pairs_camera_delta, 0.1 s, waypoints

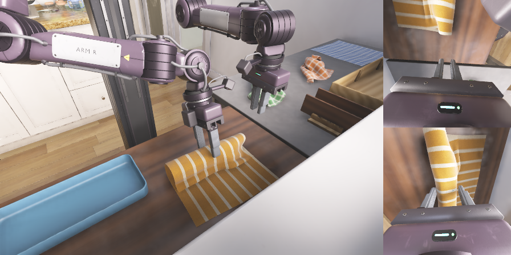R 43 52 539, 20 91 37, 49 23 -84, 55. L 187 -58 590, 3 77 64, -54 -53 66, 16. Base. Camera 439, -3 -77 -64

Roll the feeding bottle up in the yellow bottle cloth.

R: position x=+5 y=+18 z=+5 rotation rx=+0.3 ry=+0.0 rz=-0.2 grip=+26 | L: position x=+0 y=+1 z=+0 rotation rx=-0.3 ry=-0.1 rz=+0.0 | base forward=+0 left=+0 turn_left=+0.0
